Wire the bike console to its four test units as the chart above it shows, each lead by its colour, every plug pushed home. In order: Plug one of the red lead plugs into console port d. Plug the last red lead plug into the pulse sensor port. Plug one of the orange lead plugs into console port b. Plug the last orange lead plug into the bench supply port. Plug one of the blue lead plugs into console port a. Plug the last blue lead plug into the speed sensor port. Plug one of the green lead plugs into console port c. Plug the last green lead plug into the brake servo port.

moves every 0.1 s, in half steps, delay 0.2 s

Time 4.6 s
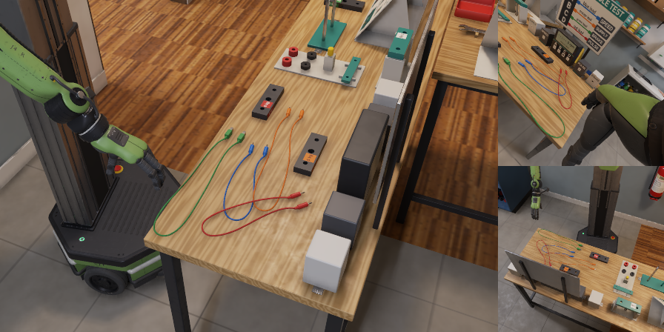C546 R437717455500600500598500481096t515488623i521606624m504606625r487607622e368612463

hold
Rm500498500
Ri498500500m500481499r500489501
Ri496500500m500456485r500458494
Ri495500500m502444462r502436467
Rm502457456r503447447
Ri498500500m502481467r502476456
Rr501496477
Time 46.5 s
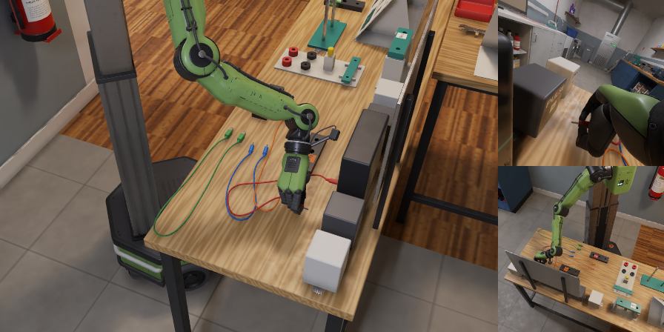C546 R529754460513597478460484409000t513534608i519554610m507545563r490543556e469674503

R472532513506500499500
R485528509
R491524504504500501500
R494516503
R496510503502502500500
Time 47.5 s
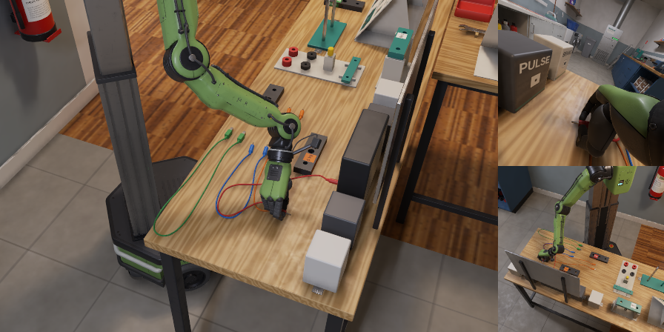C546 R521763463514597482460489409001t512534607i519555610m507545563r490543556e465677505

Rt500496501i499503500
Rt500495500i499504499
Rt502491499i498511498m500499505r500498505
Rt504491500i499508499m500498507r500497506
Rt505492500m500498508r500497507
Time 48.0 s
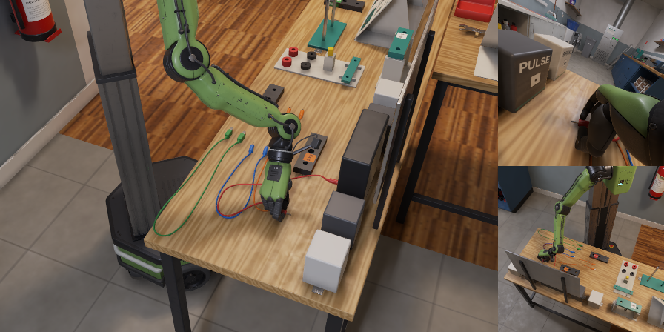C546 R521763463514597482460489409008t513529607i518561609m507544564r490543556e465677505

Rt505496500i500500499m500500506r500499506
Ri500499499m500501504
Rt502500499r500501503
hold
Rt499502500m500500501
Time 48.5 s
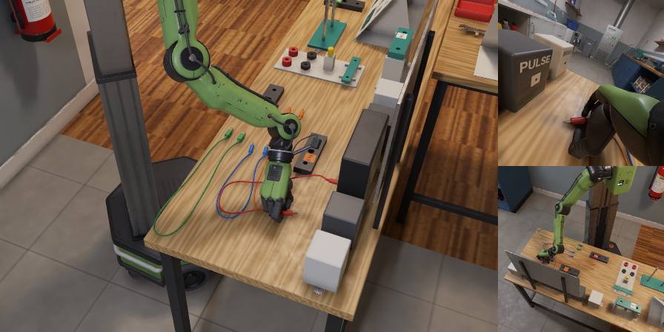C546 R521763463514597482460489409017t519523605i517565608m507544573r490540566e465677505

Rt498505500
Rt498506500
hold
Rt500502501
hold
hold
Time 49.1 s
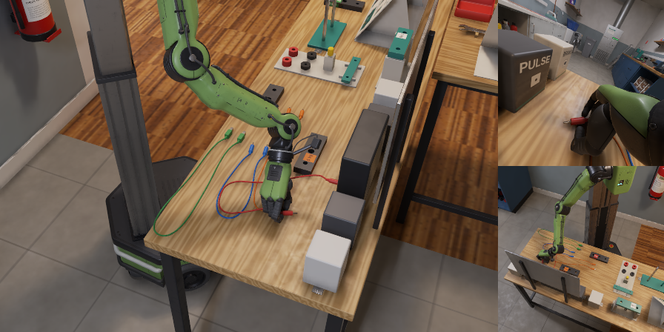C546 R521763463514597482460489409011t517529606i517565608m507543574r490541566e465677505

hold
R500500500502492498500
R502498500501486496500
R500498498503480495500
R500498498503476493500
R500500498505478493500
R502500500503482493500
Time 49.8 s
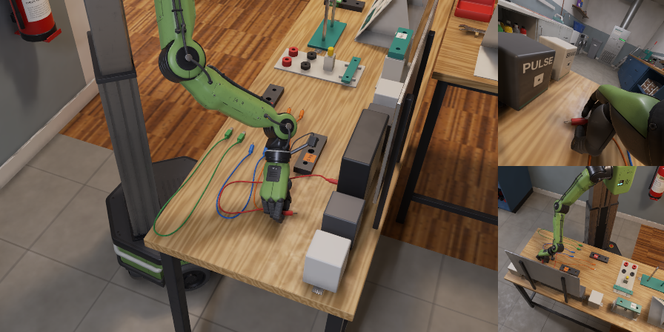C546 R521763463518597486470492405010t518529607i517565608m507543574r490541566e460675502

R502500500503484495500
R502500500503484495500
R500500500505480495500
R500500498505478495500
R500500498505480495500
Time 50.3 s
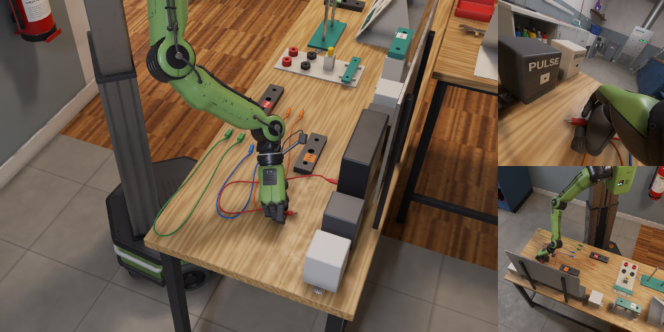C546 R522763463525597494488497401010t518529607i517565608m507543574r490541566e455671498

R502500500505482495500
R500500500505484495500
R502500500505484495500
R500500498505482495500
R502500498507478495500
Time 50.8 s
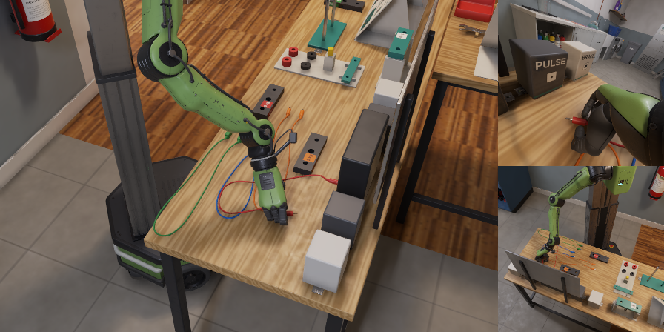C546 R522763463530595502504501400010t518529607i517565608m507543574r490541566e452668495

R500500498505482495500
R500500498504486497500
R500502500502492498500
R500504500502496498500
R500504500502498500500
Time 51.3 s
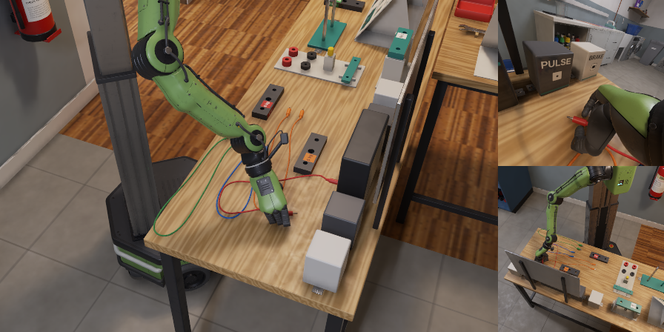C546 R523763462532594510518505402010t518529607i517565608m507543574r490541566e451666493

R500504500
hold
Ri500500501
Rt500503500i500497501
Rt500504500i500496501
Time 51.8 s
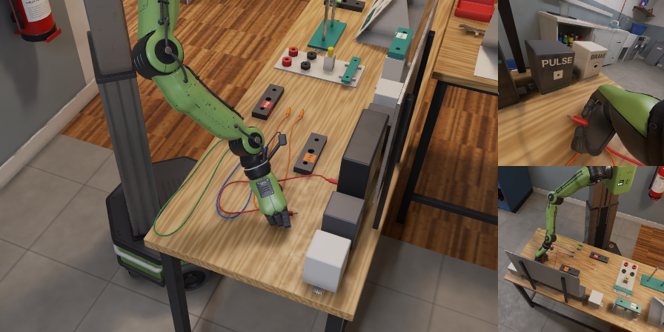C546 R523764462532594512519505402010t518529607i518565607m507543574r490541566e451666493

Rt500504500i500496501
Rt500503500i501495501
Ri501495500
Rt500502500i501495500
Ri499500500
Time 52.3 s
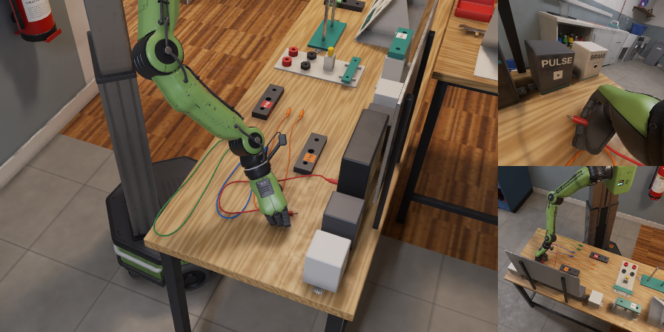C546 R523764462532594511519505402003t518533607i519559608m507543574r490541566e451666493

Rt500501498i500498499
Rt501504496i501495497m500500497r500500497
Rt501507496i502492496
Ri501493497m500500497
Rt500505499i500495499m500500497r500500497
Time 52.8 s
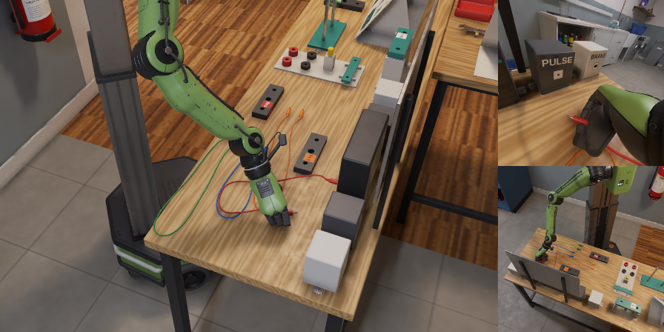C546 R523764462532594512519505402001t518534605i519557607m507543572r490541564e451666493

Rt500502500i500498500m500500497
Rt500503499i500497499m500500497r500500497
Rt501504498i501496498m500500497r500501497
R500500500500500500500t501506497i501495497m500500497
R500492500i501494497m500500497r500501497
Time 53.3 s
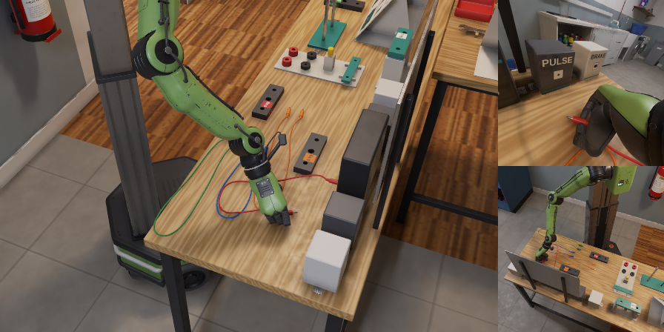C546 R523764463532594512519505402001t518534606i519557607m507544568r490541560e451666493

R500482498i501495498m500500497
R499466496498500498500t500502499i500497499m500501498r500501498
R500454498498500498500
R500450500498500498500r500501500
R499456504500500498500
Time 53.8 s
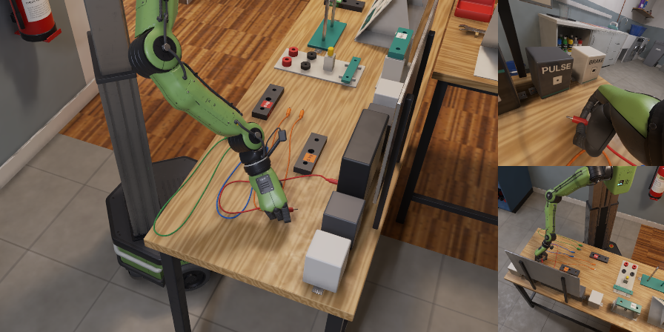C546 R523758462533594510519504402001t518534606i518557608m507544564r490543556e450660489

R501472504
hold
hold
hold
B498500495
R498500502 B492500484
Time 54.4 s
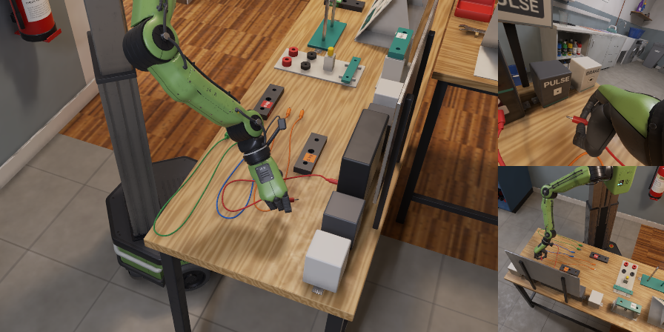C546 R523752462534593510519503402001t518534606i518557608m507544564r490543557e450653484

B486500472
R493498497 B486500471
B491500482
R502500501
hold
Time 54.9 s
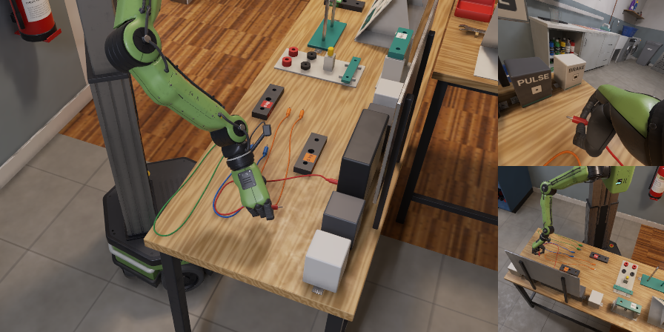C546 R508752455535593508512503401001t518534606i518557608m507544564r490543557e437653481

hold
R500500500500500500500
hold
hold
hold
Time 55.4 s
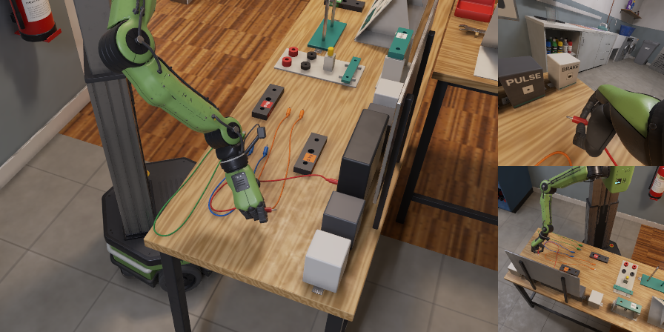C546 R508752455535593508512503401001t518534606i518557608m507544564r490543557e438654482

hold
R514480497495506497500
R525462492492514494500
R531458490490520492500
R533470490490524492500
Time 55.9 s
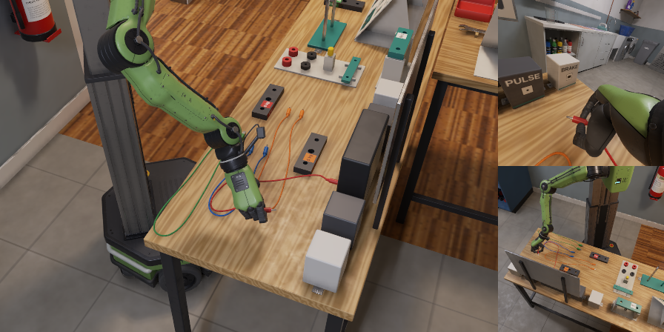C546 R510749454536593505510502400001t518534606i518557608m507544564r490543557e439652480

R533480492490528494500
R532490494491530496500
R527500501493530498500
R525504508496530501500
R520506514498526500500
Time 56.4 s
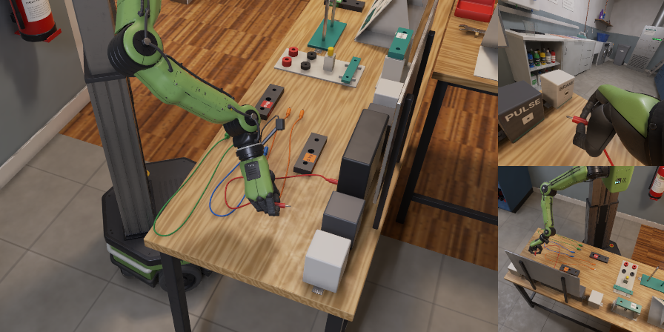C546 R519744451540591487483493402001t518534606i518557608m507544564r490543557e444659485

R519508518500522502500
R523514527505522503500
R530520538507526504500
R531524533508520506500
R528526522507514504500
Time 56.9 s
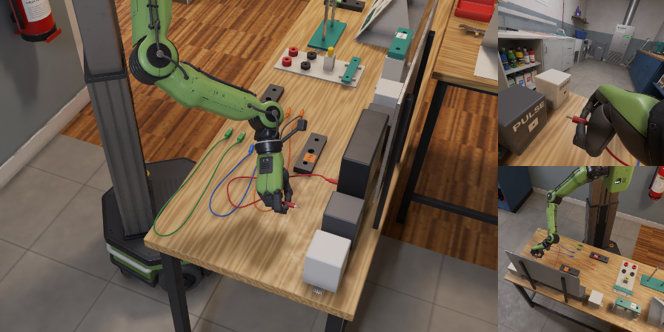C546 R525747457534592480462494408001t518534606i518557608m507544564r490543557e453671494

R521522509507506502500
R513516501
R506510499
R502504500502500500500
R502502500
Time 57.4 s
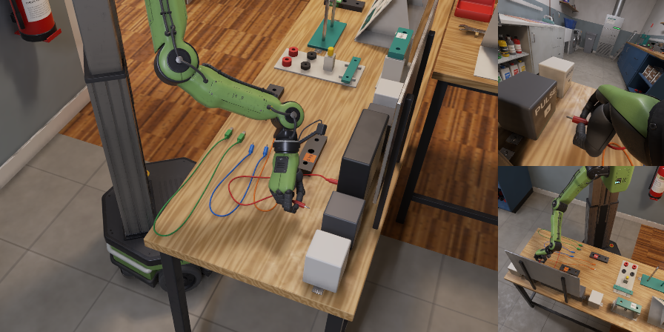C546 R529752459530594483456498410001t518534606i518557608m507544564r490543557e460676500

R500500500500500500500
hold
Ri501496498m500500501
hold
hold
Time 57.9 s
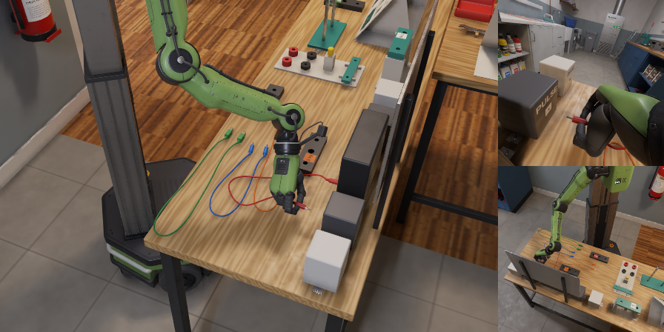C546 R530753459531594484456499410001t518534606i519557608m507544564r490543557e460676501

R509500496501500496500
R516502490502498491500
R527504485503498487500
R531504484502498485500
R528500487501498489500
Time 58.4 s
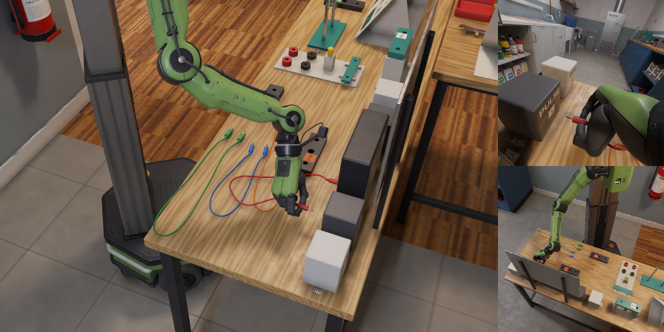C546 R533753458536592485457502410001t518534606i519557608m507544564r490543557e462676501

R516498492501500496500
R511498495
R508500498
R504500499
R504500499
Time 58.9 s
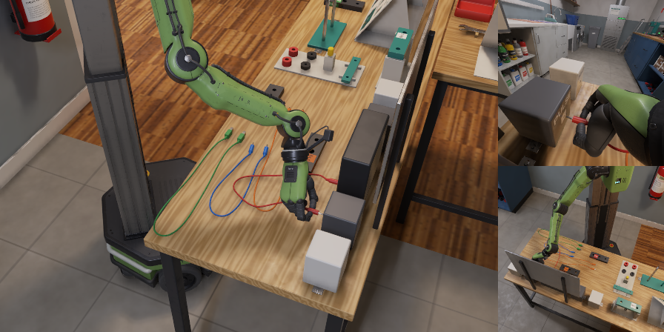C546 R538753455540591486458505410001t518534606i519557608m507544564r490543557e465675502

R506498499
R508498498500500498500
R507500496
R505500497500500500500
hold
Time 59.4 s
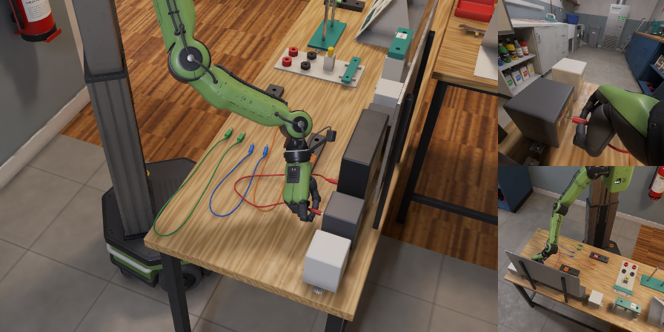C546 R539753454541590486458505410001t517534606i519557608m507544564r490543557e467675502

Rt501502500i501495497
Rt501503499m500500499
Rt501504499i501494496
Rt501505498i501493496r500500499
Rt502510495i502489493r500499500
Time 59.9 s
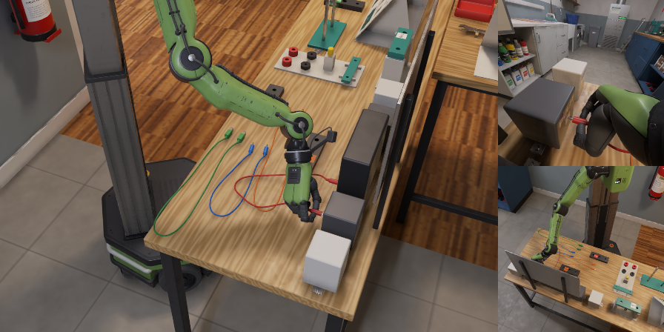C546 R539753454541590486458505410001t517534606i519556607m507544564r490543557e467675502

R504500501t503517491i504485490
R506502500t503518490i504484489r501500500
R508502500i504484490r500501500
R512500497502500500500m500501499r500501499
R514500497
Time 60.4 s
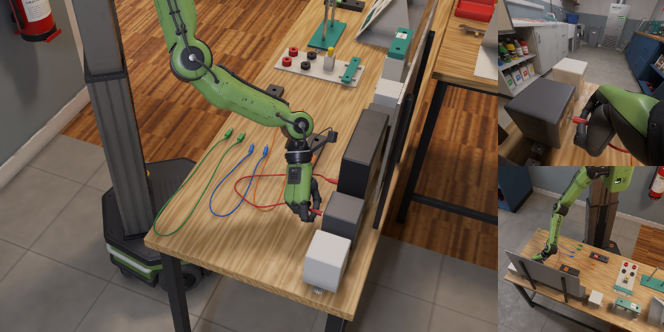C546 R540753454541590487458506410000t517535605i519555606m507544564r490543556e468675503

R516500496
R516500496
R517498496
R519498495
R523498494501498498500
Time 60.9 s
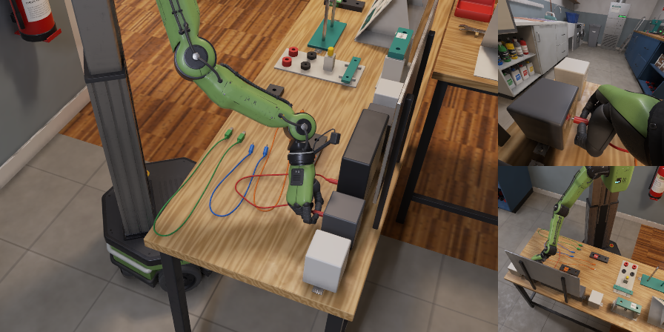C546 R541754454540591487457506410000t516536605i519555606m507545563r490543556e470675503

R527498493
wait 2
R523498494
R524498496t506518490i504483490
R524498498
R524498496
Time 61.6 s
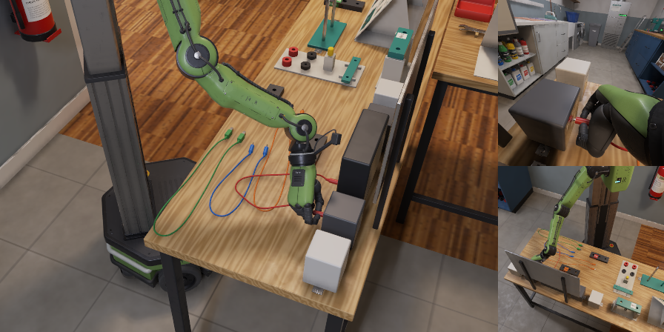C546 R542754453541590487457507410000t513536604i519556606m507545563r490543556e472675504

hold
R524498496
R524500496502498500500
R524500498
R524498498
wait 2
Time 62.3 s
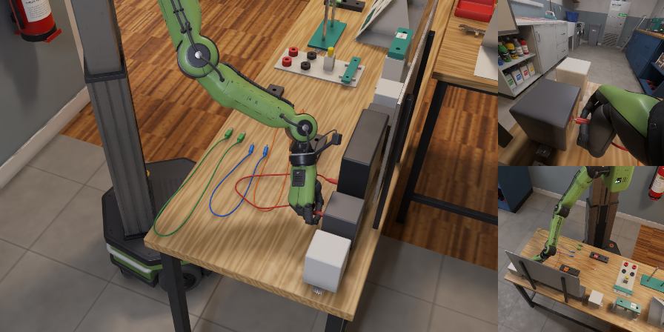C546 R542754453541590488457507410000t513536604i519556606m507545563r490543556e472675504

hold
R518496500500498500500t507518490i504482489
R513494503
R515496502
R519496501
R520496499
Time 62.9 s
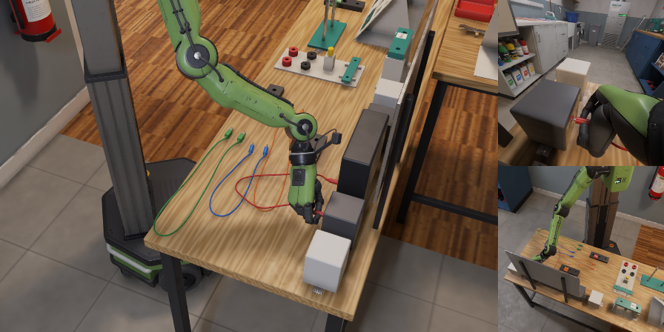C546 R542753453541590487457507410000t513536604i519556607m507545563r490543556e471675503

R522496497
R524498496
R526498498
hold
R527496500
